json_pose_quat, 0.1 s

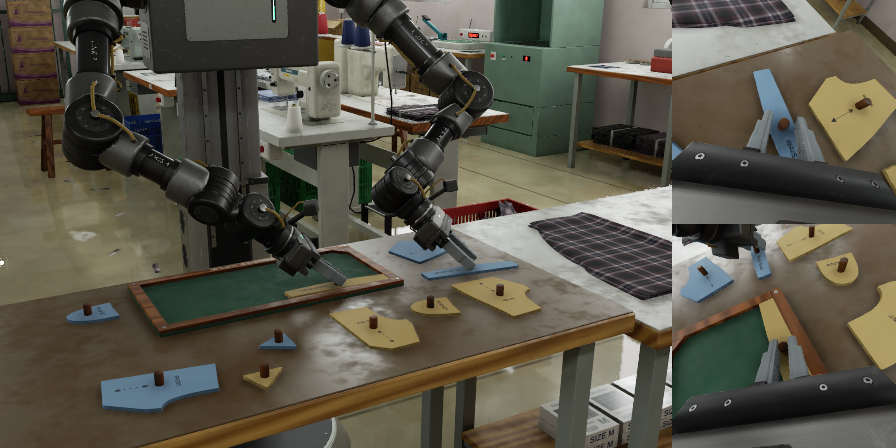R 456 93 30, 10 77 -63, 99 -13 0, 13. L 457 377 24, 41 62 -67, 83 -55 0, 32. Camera 1723 -382 563, -89 33 -30, 35 94 -1
{"right": {"position": [0.456, 0.093, 0.030], "rotation": [0.283, -0.677, -0.597, -0.325], "gripper": 0.013}, "left": {"position": [0.457, 0.377, 0.024], "rotation": [0.194, -0.804, -0.432, -0.358], "gripper": 0.032}}

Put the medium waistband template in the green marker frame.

{"right": {"position": [0.456, 0.093, 0.029], "gripper": 0.032}, "left": {"position": [0.458, 0.378, 0.024], "gripper": 0.000}}
